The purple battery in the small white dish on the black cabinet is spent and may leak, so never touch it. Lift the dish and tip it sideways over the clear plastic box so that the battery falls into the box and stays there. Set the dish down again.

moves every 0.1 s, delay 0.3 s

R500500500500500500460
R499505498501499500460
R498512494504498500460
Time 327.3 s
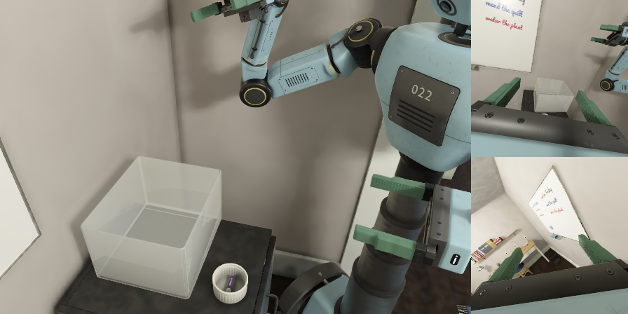C536 R489545438435506424430536562110e517613499 L548588347412507546546499589110e640643338

R496524489507497499460
R495537483510495498461
R497545481512494498500
R500547481513494498500
R502548481513494498500
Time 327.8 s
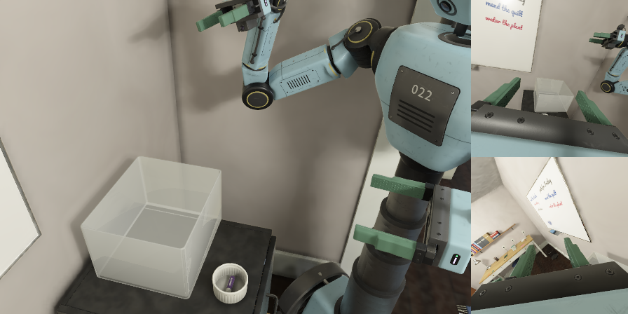C536 R488552435438513422428532562050e519615500 L548588347412507546546499589110e640643338

R504548482512494498500e513516502
R507548483512494498500
R509548483512494498500
R510548484512494498500
R511548485511494498500
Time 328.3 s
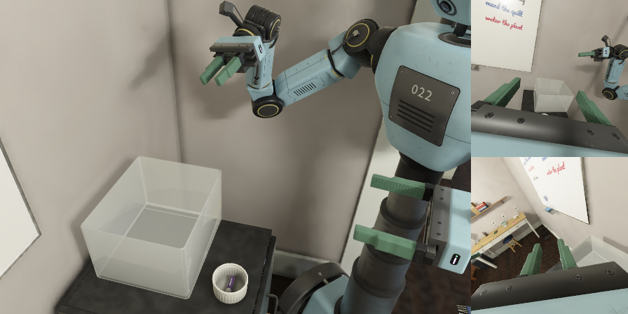C536 R489581423449536422421518559032e527626503 L548588347412507546546499589110e640643338

R512548485511494499500
R513548485511494499500
R514547485511495498500
R515547485511495498500e511511494
R515547486510495498500e511512494
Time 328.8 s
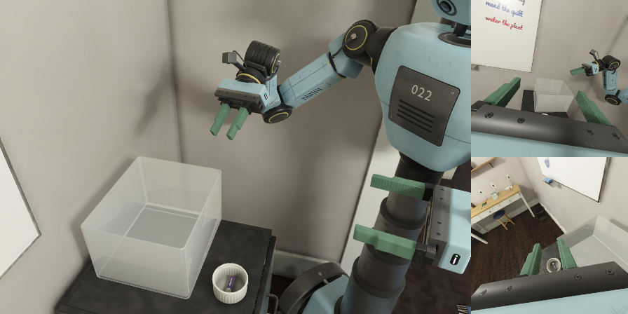C536 R494606415458552426416509553032e533631505 L548588347412507546546499589110e640643338

R515548486510495498500e510510494
R514547486510495499500e509509493
R514546486510495499500
R514548485510495498500
R514548485509495498500
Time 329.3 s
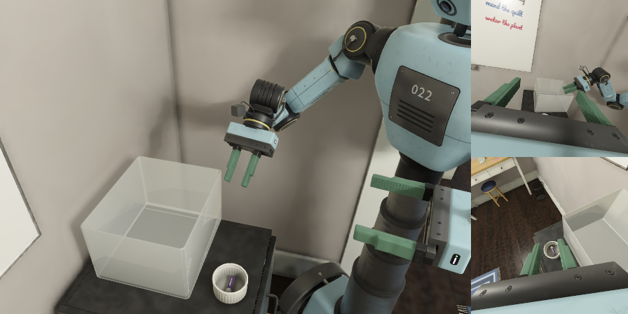C536 R502633407467568434411502546032e539636503 L548588347412507546546499589110e640643338

R512548485509496499500
R511547485509496499500
R509546484508496499500
R507542484507496499500
R504533488506497499500
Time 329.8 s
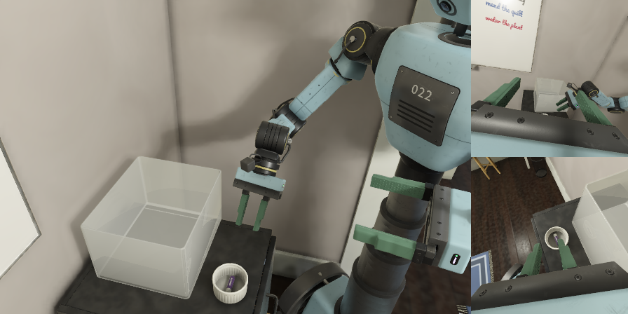C536 R510662398475581447407496537032e544642495 L548588347412507546546499589110e640643338

R502521492
R501511496502499500500
hold
hold
R500501500
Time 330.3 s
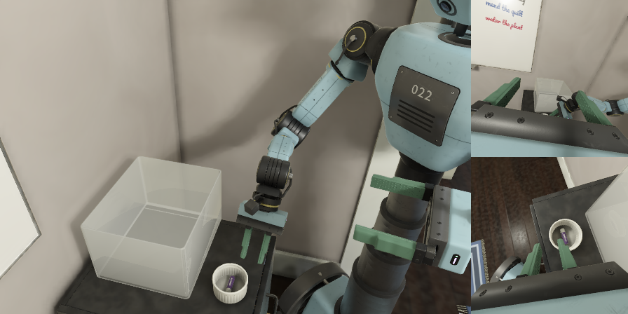C536 R512677392478585453406494532032e545644489 L548588347412507546546499589110e640643338

R498508498
R495516495
R494524492
R494529490
R496527491
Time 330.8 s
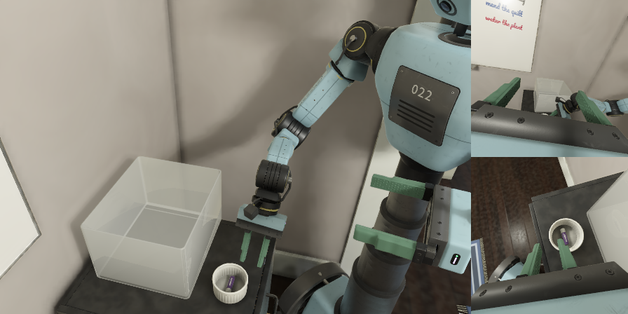C536 R511681391478586453405493532032e546644487 L549588347412507546546499589110e640643338

R497522492
R498514495
R499507497
R500503499
R500501500
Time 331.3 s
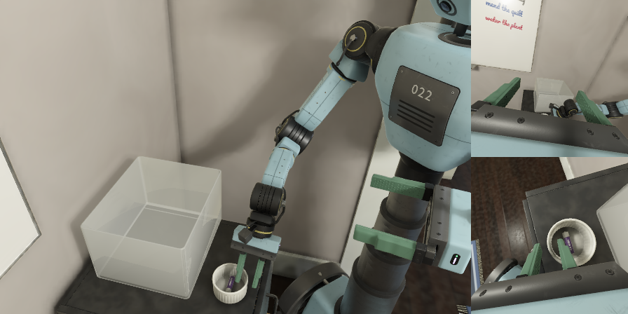C536 R509694387478586453405494532032e547645483 L548588347412507546546499589110e640643338

hold
R500500500500500500468
hold
hold
hold
hold
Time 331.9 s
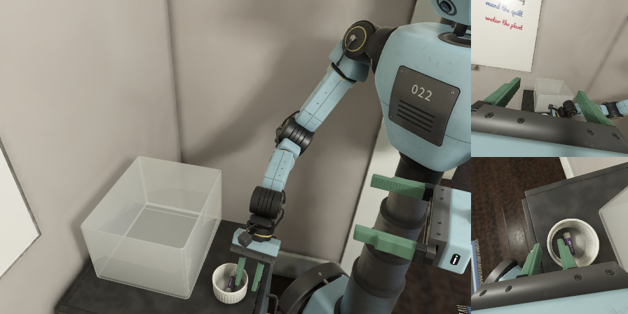C536 R509695386478586453405493532025e547645482 L548588347412507546546499589110e640643338

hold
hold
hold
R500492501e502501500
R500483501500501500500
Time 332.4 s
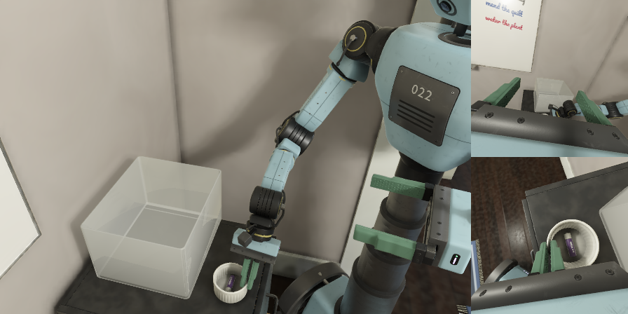C536 R509695386479586453405494532007e547645482 L548588347412507546546499589110e640643338

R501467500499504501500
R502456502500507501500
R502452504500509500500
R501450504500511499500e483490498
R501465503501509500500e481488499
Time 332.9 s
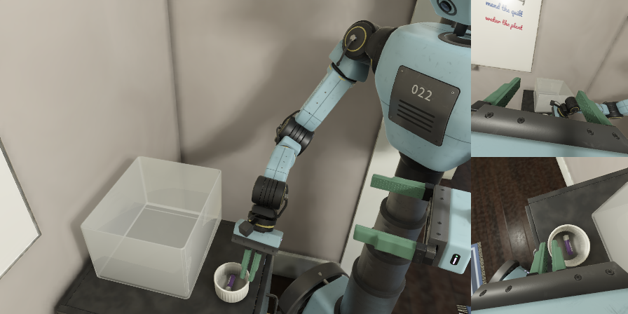C536 R510684386476585454407494536006e547645482 L549588347412507546546499589110e640643338

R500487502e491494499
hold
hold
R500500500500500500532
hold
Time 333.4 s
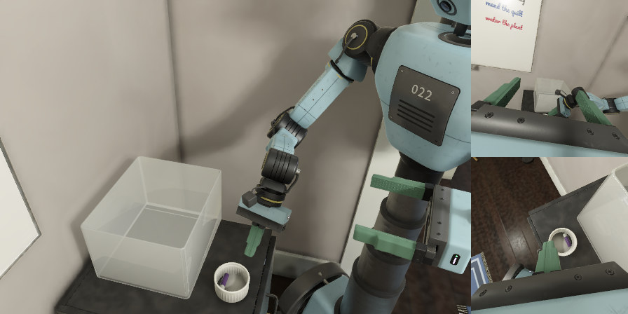C536 R510667388470586458412493548000e541641481 L548588347412507546546499589110e641643338

hold
hold
R500501500
R500508500500497500500
R500516499500494500500
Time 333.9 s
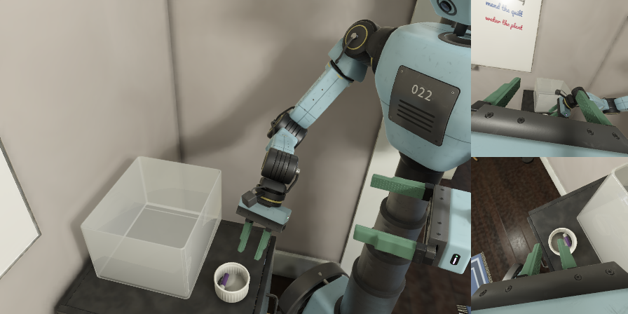C536 R510667388470586458412493548032e541641481 L548588347412507546546499589110e640643338

R500525499500491500500
R500533498500488500500
R500538498499491499500
R500538499499496500500
R501533499500498500500
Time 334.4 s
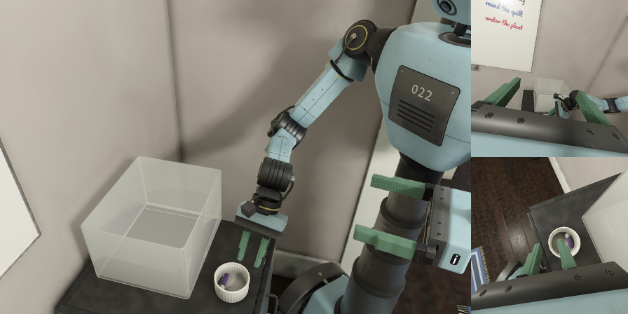C536 R510676388475586455408493538032e542641483 L548588347412507546546499589110e640643338

R500527499
R500517499
R500509500
hold
hold
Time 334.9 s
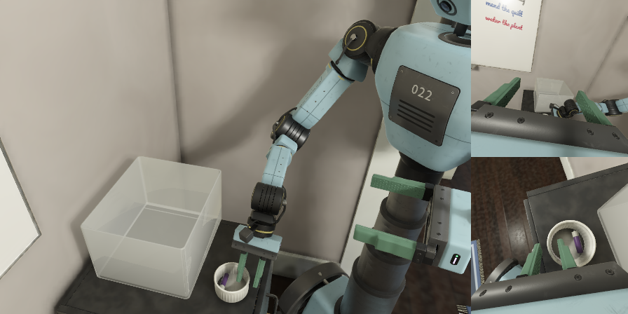C536 R510694387479586453405494532032e545643484 L548588347412507546546499589110e640643338

R501500500500500500468
hold
R500500500
hold
hold
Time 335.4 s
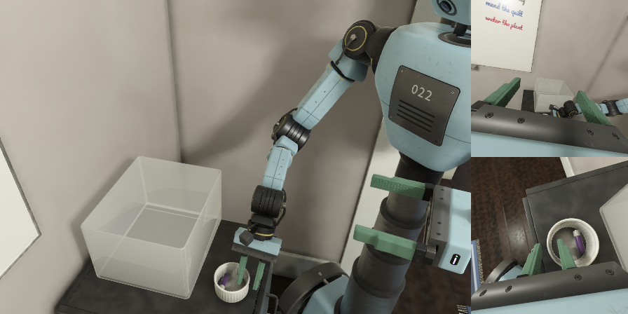C536 R510695387479586453405494532024e545644484 L548588347412507546546499589110e641643338

hold
hold
hold
R500492500
R500483500500501501500
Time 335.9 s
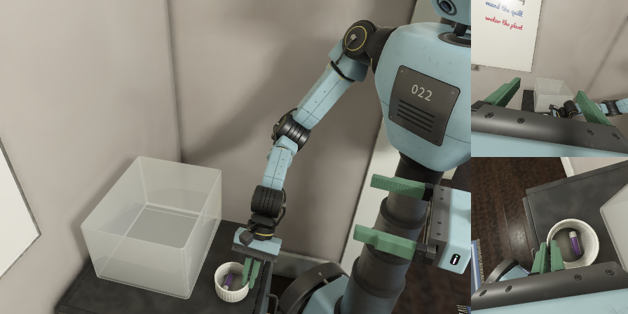C536 R510695387479586453405494532007e545644484 L548588347412507546546499589110e641643338

R500466500500504501500
R502454502500507501500
R501448503500509501500
R500447504500511501500
R499446505499513501500
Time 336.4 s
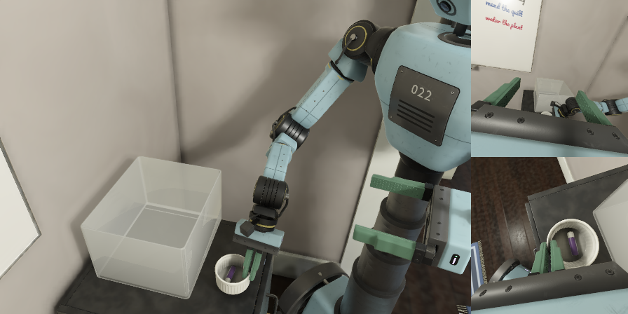C536 R510685387477586454407494536007e544643484 L548588347412507546546499589110e640643338

R497446507499513501500e477483495
R493447511500513500500e463471499
R487451514500514500500e461465502
R483456516499514497500e464463506
R479460518497514494500e468462512
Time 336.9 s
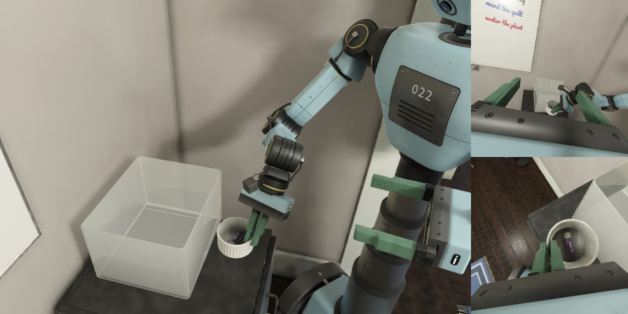C536 R510657391467586460417494556007e537639482 L549588347412506546546499589110e640643338

R475468519496513492500e476468518
R471474520495512491500
R468481520493512490500
R467486519492511489500
R466490520492510490500
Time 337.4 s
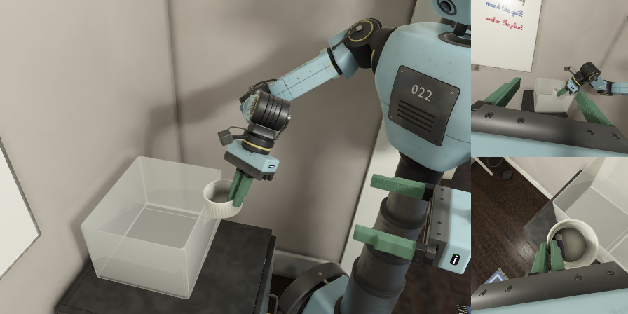C536 R497635401469588464436508576007e519618488 L548588347412507546546499589110e641643338

R464493520492509491500
R463496519492508491500
R465497518492506491500
R474498514494503493500
R483499509496501496500
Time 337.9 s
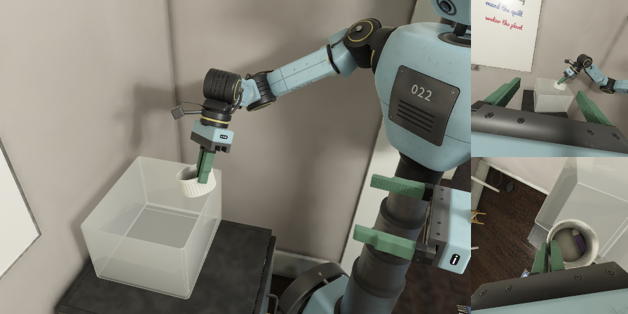C536 R480630411479587456453531583007e518616496 L548588347412507546546499589110e641643338

R492499504
hold
hold
R501499500500500500500
hold
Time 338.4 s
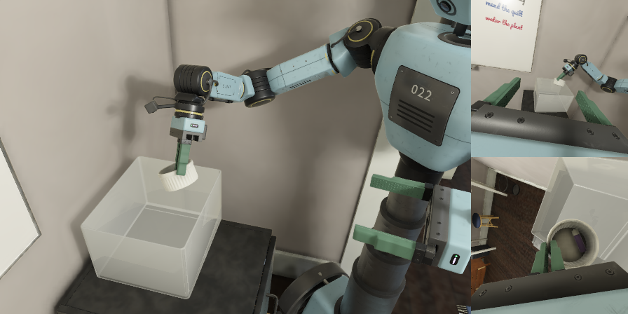C536 R469630416485585449460542582007e518614499 L548588347412507546546499589110e641643338

R499497501497501497500
R497494501494503494500
R495492502492504492500
R494490503489505490500
R493490504487505488500
R493491505487505488500
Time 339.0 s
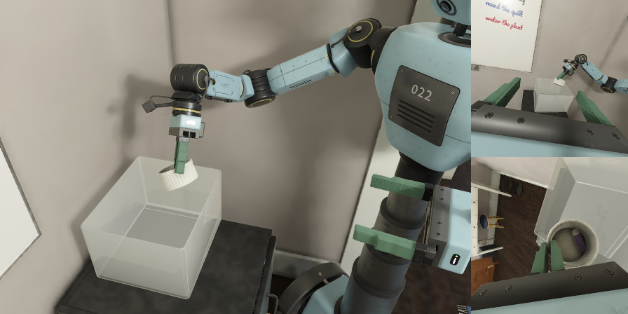C536 R468629416489582444465549580007e518615499 L548588347412507546546499589110e641643338

R492491505487505489500
R492491506486505489500
R492492507486505489500
R492493508486505490500
R493494508486505490500
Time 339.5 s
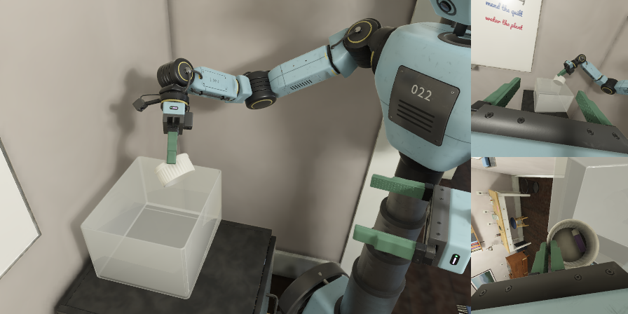C536 R464624419500565424488575565007e520617501 L548588347412507546546499589110e641643338

R493495509485504490500e507510498
R493495509485504490500
R493496510485504490500
R493497511484504490500
R493498510484503490500
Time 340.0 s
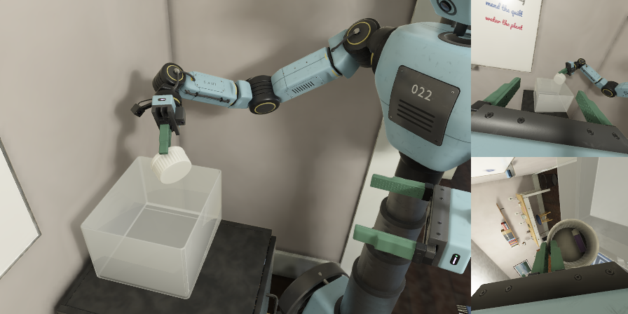C536 R459621424504541409510591541007e523621501 L548588347412507546546499589110e641643338

R493499510484503490500
R493499511484503491500
R494501512484503491500
R494501512484503491500
R495502510484502492500
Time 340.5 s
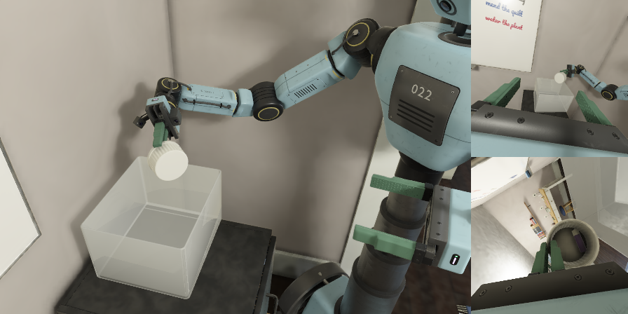C536 R456621429503514401527595514007e526625499 L548588347412507546546499589110e641643338

R495502509485502492500
R497502507489502494500
R498501505493501496500
hold
hold
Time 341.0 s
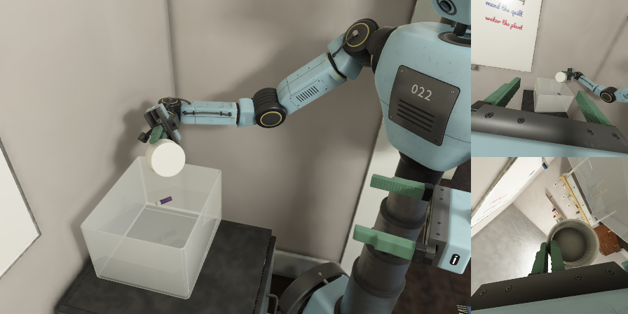C536 R452622435498484401542589485007e528629495 L548588347412507546546499589110e641643338

R500499500
R500499500499500500500
hold
hold
hold
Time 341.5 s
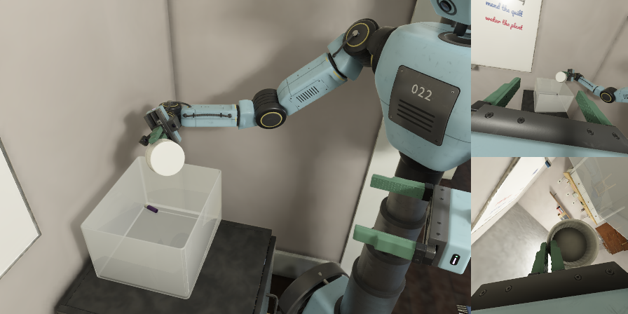C536 R452623436497482402544588483007e528629495 L548588347412507546546499589110e641643338

hold
R509498494501499502500
R519497488503497506500e511512500
R529497481506496510500e515515501
R535496476507495513500
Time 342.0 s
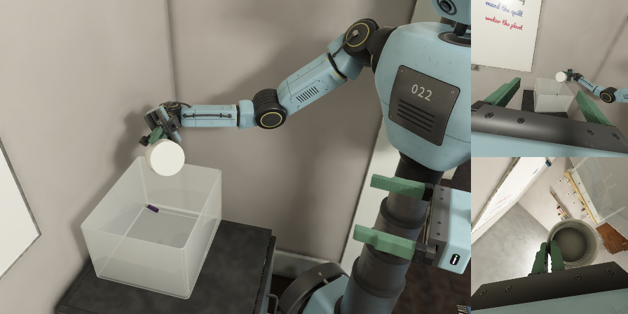C536 R452622436498482402543588483007e528629495 L548588347412507546546499589110e641643338

R538499474508494514500
R536501475508494514500
R534502476508494514500
R532504477508494514500
R530507478508494514500e507505500
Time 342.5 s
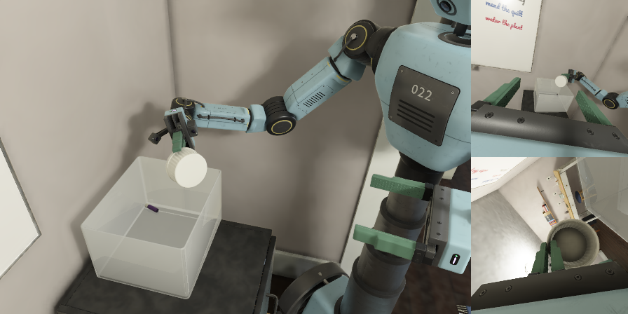C536 R470622424509497400523597499007e536636497 L548588347412507546546499589110e640643338

R529509478508494515500e505505498
R527511479509494515500e504503499
R525512480509494514500e502501499
R523514482509494514500e501501499
R522516483509494515500e501501498
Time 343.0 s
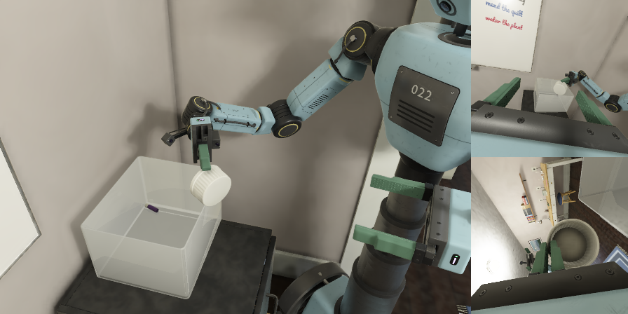C536 R487626411518518403493598517007e540639498 L548588347412507546546499589110e640643338

R520518483509494515500
R518519484508495515500
R515521485508495515500
R514523487509494515500
R513523488509494515500
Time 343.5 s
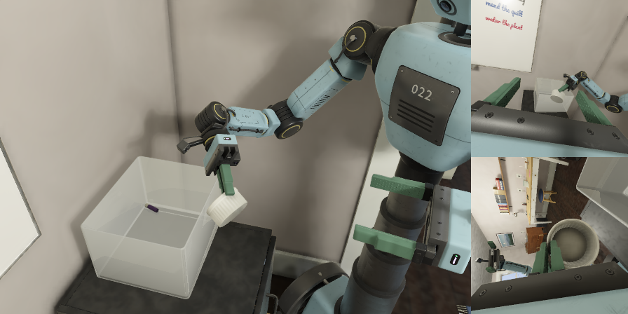C536 R499635401520541411463587532007e541639497 L548588347412507546546499589110e641643338

R511524488509494514500
R509526489509494514500
R508527490509494515500
R507527492509495515500
R506528493510495515500
